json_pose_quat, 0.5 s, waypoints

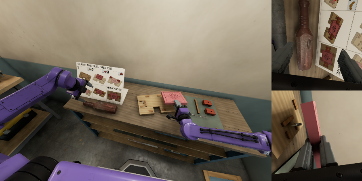R 527 -213 133, 97 11 -22, 22 4 98, 18. L 470 382 205, 39 1 -92, 90 -21 38, 94. Base. Camera 129 11 649, 67 10 -73, 14 -99 0
{"right": {"position": [0.527, -0.213, 0.133], "rotation": [0.419, 0.518, 0.585, 0.462], "gripper": 0.018}, "left": {"position": [0.470, 0.382, 0.205], "rotation": [0.119, 0.760, 0.619, 0.158], "gripper": 0.094}, "base": [0.000, 0.000, 0.000]}

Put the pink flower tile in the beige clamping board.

{"right": {"position": [0.499, -0.105, 0.110], "rotation": [0.392, 0.479, 0.610, 0.495], "gripper": 0.000}, "left": {"rotation": [0.120, 0.760, 0.619, 0.157]}}
